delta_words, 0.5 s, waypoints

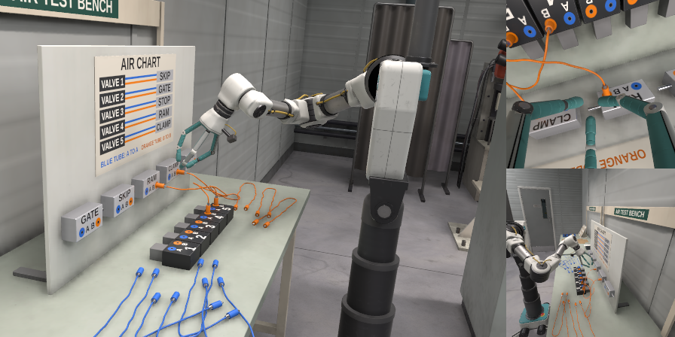R -189 395 1465, -54 84 11, -75 -41 -52, 26, tips 0 -19 200, 17 9 200, -17 10 199. Base. Camera 607, 2 26 97, 100 -7 0

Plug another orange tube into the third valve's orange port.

R right 81 down 10 away 101 tipaway 5 ccw 36 tipright 5 open 1t500500500i500500500m500500500 B500500500
